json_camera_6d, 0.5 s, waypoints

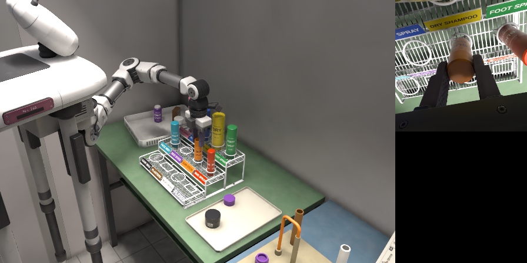R 2 39 1484, 0 86 51, 59 41 -69, 31. Base. Camera 958, 1 -86 -51
{"arm": {"position": [0.002, 0.039, 1.484], "rotation": [0.805, -0.302, 0.510, 0.593, 0.410, -0.693], "gripper": 0.031}, "base": [0.000, 0.000, 0.000]}

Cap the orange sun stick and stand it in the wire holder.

{"arm": {"position": [0.002, 0.066, 1.500], "rotation": [0.805, -0.301, 0.511, 0.593, 0.403, -0.697], "gripper": 0.019}, "base": [0.000, 0.000, 0.000]}
